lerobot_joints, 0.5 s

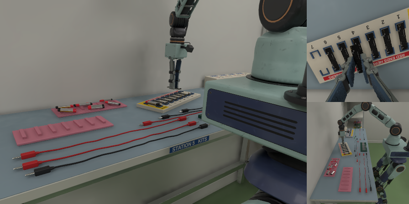R joints 21 53 1 75 0 52 -36, 597 -211 76, 0 1 -100, -26 97 1, 16. Torso joints 398. Base. Camera -188 500 284, 77 -58 -27, -60 -80 4
{"j1.pos": 21.0, "j2.pos": 53.0, "j3.pos": 0.6, "j4.pos": 74.7, "j5.pos": -0.1, "j6.pos": 52.4, "j7.pos": -35.7, "grip.pos": 12, "t1.pos": 398.5, "forward.pos": 0.0, "left.pos": 0.0, "turn_left.pos": 0.0}

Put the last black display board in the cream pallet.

{"j1.pos": 28.2, "j2.pos": 64.8, "j3.pos": 1.4, "j4.pos": 52.2, "j5.pos": -0.9, "j6.pos": 63.0, "j7.pos": -45.2, "grip.pos": 8, "t1.pos": 398.5, "forward.pos": -0.1, "left.pos": 0.0, "turn_left.pos": 0.0}
